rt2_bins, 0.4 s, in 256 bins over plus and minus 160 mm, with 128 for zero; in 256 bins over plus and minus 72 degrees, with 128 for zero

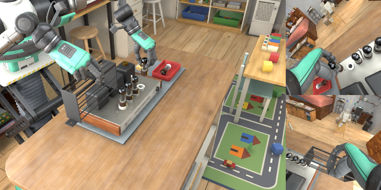R 546 -76 312, -4 37 -93, 99 13 0, 50, tips 14 14 124, 24 79 125, 6 79 125, -10 43 56, -22 42 51. L 499 269 175, -1 1 -100, -99 -12 1, 21, tips 15 -28 124, 24 -63 126, 6 -65 125, -10 -43 56, -22 -42 51. Base. Camera 1071 -517 738, -47 64 -60, 81 59 0

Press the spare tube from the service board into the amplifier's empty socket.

0 128 128 128 128 128 128 161 128 128 128 128 128 128 128 128 128 128 128 128 128 128 128 129 126 128 128 128 128 237 128 128 128 128 128 128 128 128 128 128 128 128 128 128 128 128 128 128
